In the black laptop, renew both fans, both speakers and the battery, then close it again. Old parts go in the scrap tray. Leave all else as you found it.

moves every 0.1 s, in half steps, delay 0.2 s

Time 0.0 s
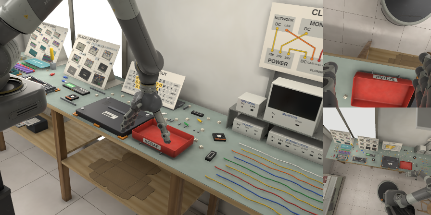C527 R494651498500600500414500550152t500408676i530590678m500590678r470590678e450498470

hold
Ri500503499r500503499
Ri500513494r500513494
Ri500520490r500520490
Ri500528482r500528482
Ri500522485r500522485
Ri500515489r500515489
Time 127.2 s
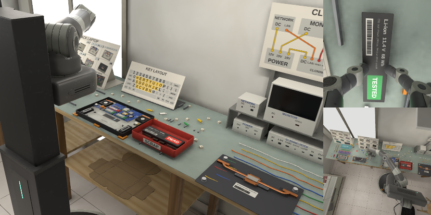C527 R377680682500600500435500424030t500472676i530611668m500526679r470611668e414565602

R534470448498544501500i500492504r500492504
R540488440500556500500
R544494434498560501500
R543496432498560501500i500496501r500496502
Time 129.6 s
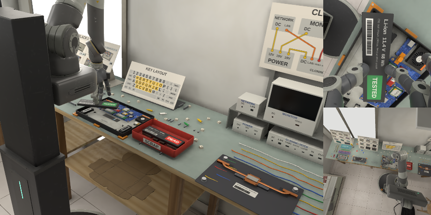C527 R429668598500600500519500598030t500472676i530594676m500526679r470595677e433503574

R529520453498542501500
R522532468498526501500
R513532482500514500500
R502524495
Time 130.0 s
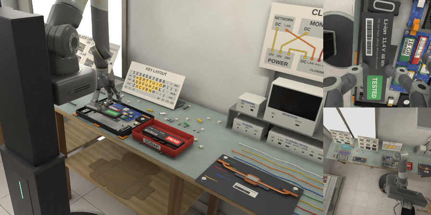C527 R438670585500600500556500583030t500472676i530594676m500526679r470595677e435503574

R499512498
hold
hold
hold
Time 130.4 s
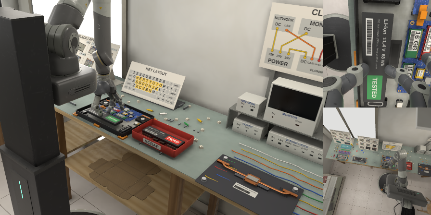C527 R439676583500600500561500579030t500472676i530594676m500526679r470595677e436508578

R499512498503502494500
R499524498508502489500
R497520499507500492500
R499510498
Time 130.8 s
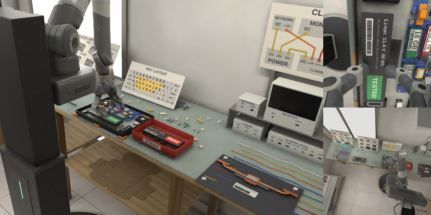C527 R440677583502600501562498579030t500472676i530594676m500526679r470595677e433509580

R500502500
R497500504
hold
R497502499501500502500
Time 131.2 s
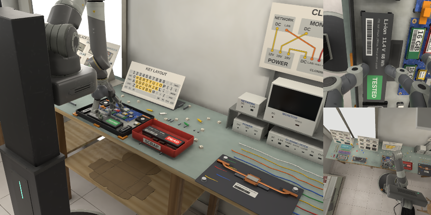C527 R439680583505600504562494578030t500472676i530594676m500526679r470595677e427513584

R498502496
R497500495
R498504496496500505500
R503506501492500506500
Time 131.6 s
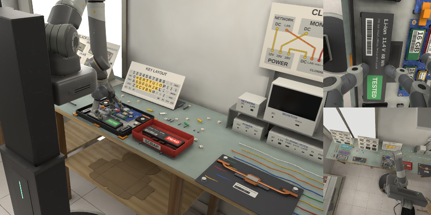C527 R439681583504600505562493578030t500472676i530594676m500526679r470595677e428513584

R505502502494500506500
R504502503t500537483m500449470
Rt500528488i500508497m500460479r500508496
Rt500510496i500516491m500483493r500520488
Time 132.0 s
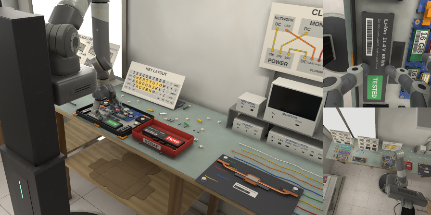C527 R439682583501600501562498579030t500472676i530594676m500526679r470595677e434514583

Rt500497500i500522487m500502499r500521487
Rt500496500m500504499r500516489
Rt500495500i500513491m500505499r500513490
Rt500495500i500510492r500509493
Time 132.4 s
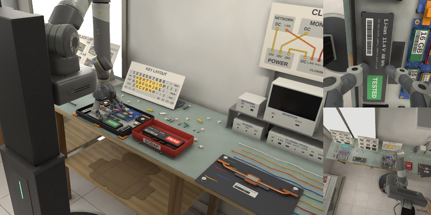C527 R439682583501600501562499579031t500472676i530608669m500526679r470610668e434514583

Rm500502500r500507495
Rt500497500
Rr500501499
Rm500499500
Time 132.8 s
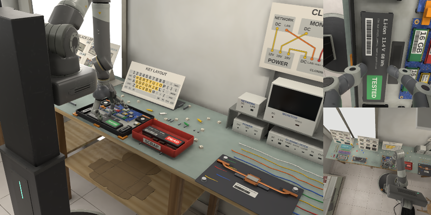C527 R439682583501600501562499579040t500467676i530623658m500530678r470624658e434514583

hold
Rt500501500
R500498500
R500484500
R500466500t500501500
R500460500t500501500
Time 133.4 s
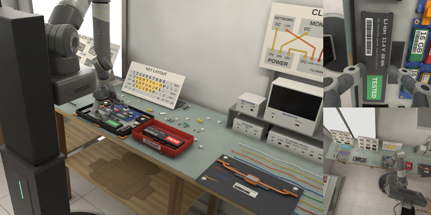C527 R439682583501600501562499579040t500466676i530624657m500530678r470624657e434514583

R502464499
R502480499
hold
hold
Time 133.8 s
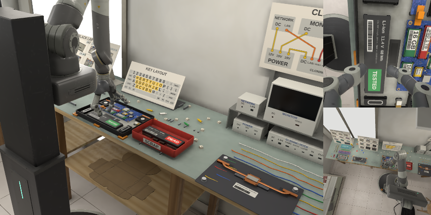C527 R439675583501600501562498579039t500467676i530624657m500530678r470624657e434506577

hold
hold
Rt500497501m500503501
Rt500483506m500518505
Rt500461506m500539505
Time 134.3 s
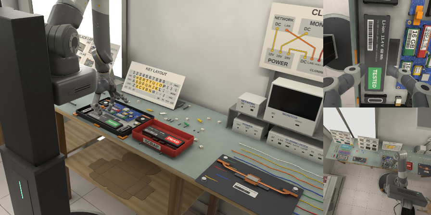C527 R439673583501600501562499579039t500467676i530624657m500530678r470624657e435505576

Rt500447500m500550500
Rm500544495
hold
Rt500486495m500512497
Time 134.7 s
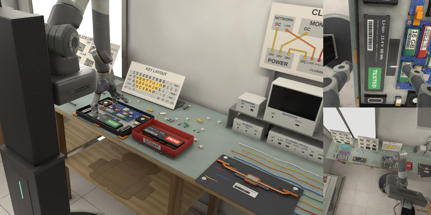C527 R439673583501600501562499579121t500428682i530624657m500572683r470624657e435505576

hold
hold
R511500494t500505499m500491500
R527500488t500511500m500488500
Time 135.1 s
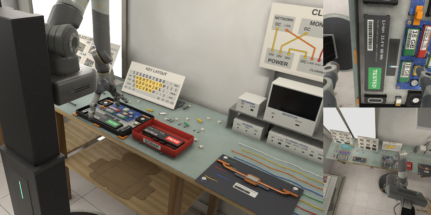C527 R439673583501600501562499579152t500410677i530624657m500591678r470624657e435505576

R553500476t500512500m500489500
R574500465t500510499m500490499
R588500457t500507499m500489499
R595500454502500499500t500506500m500489500
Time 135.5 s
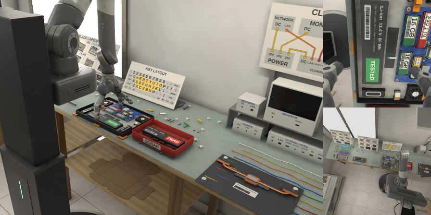C527 R446673580501600501562499579137t500419677i530624657m500579679r470624657e440505574

R597500453t500506500m500488500
R594500452t500507500m500487500
R595500449t500508500m500488500
R595500449501500497500t500508500m500488500
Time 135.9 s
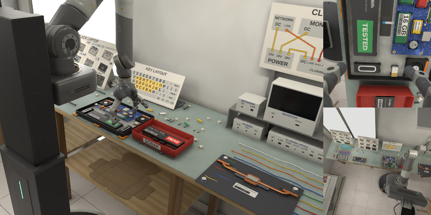C527 R469673569501600502561498579114t500427676i530624657m500564678r470624657e459506565

R594500450t500508500m500488499
R593502448502502499500t500509500m500488495
R590502448t500509499m500488489
R590500448t500510500m500486484e557510399
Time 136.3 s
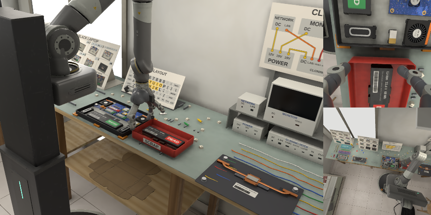C527 R490673558502600502561497579090t500436676i530624657m500549677r470624657e476506549

R590498448501500497500t500510500m500489487e552514393
R591500445t500510499m500490492e545518392
R592500444502500499500t500511493m500491498e536522397
R591500445t500512488m500494500e530526403
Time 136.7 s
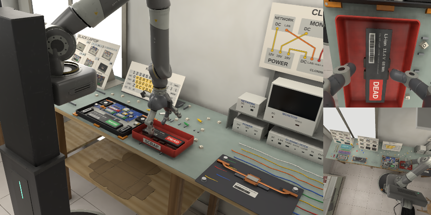C527 R510674546503600503562496579063t500446676i530624657m500533661r470624657e489509526

R589500441t500512484m500495500e525528407
R589502441t500512487m500495500e520530414
R589502441503502496500t500509492e515532422
R586500440t500507497e510534429
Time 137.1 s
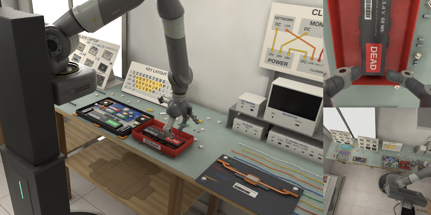C527 R530674533503600504561496579040t500462663i530624657m500525660r470624657e496515503

R587500438502500499500t500506500m500499500e509536436
R587500438502500499500t500505501e510540442
R587500438t500503500m500498499e508542448
R584502437501500497500t500506498i500496503m500492496r500496503
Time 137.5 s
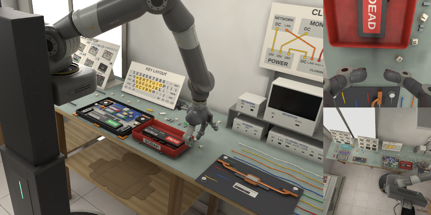C527 R550674519503600505562494579028t500471657i530624657m500522660r470624657e499523487

R583502435t500501500i500501500m500499499r500501500
R586500436501500497500t500505498i500497503m500493497r500497503
R585500434t500501501i500502498m500505502r500502498
R582500433501500497500i500501499
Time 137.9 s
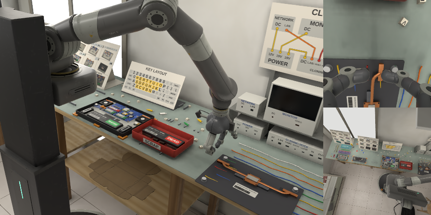C527 R569674505504600506561493579020t500475657i530623658m500518658r470623658e501533477

R582500433
R581502432
R575510437501502497500
R564516446
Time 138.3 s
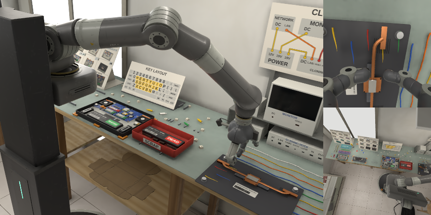C527 R585674492504600506561492579022t500476658i530624657m500521660r470624657e504546473

R546518459
R530516475
R514510488
hold
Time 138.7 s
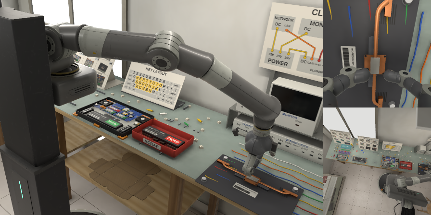C527 R600678479505600507562491578023t500476658i530625657m500522660r470624657e508564475

hold
hold
hold
R500510500
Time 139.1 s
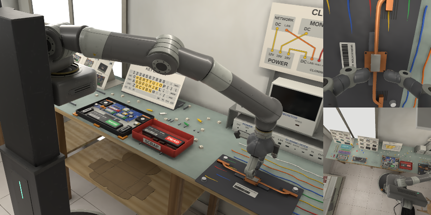C527 R601679478506600507562491578023t500476658i530625657m500522660r470624657e508567476

R500522500
R499532503
R501534502501500497500
R500526500
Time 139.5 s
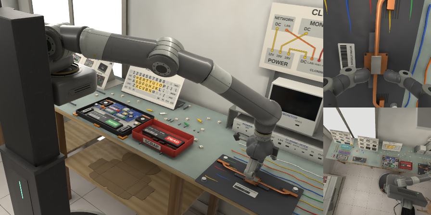C527 R601682478506600507562491578023t500476658i530625657m500522660r470624657e508569476

R499516498
hold
hold
hold
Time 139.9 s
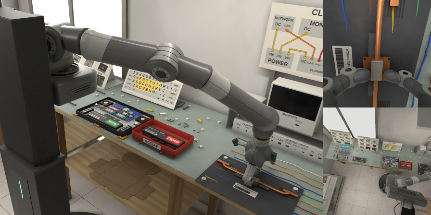C527 R601687478506600507562490578023t500476658i530625657m500522660r470624657e508574477

hold
Rt500505500m500496500
Rt500506500m500495500
hold
Rt500504500m500495500
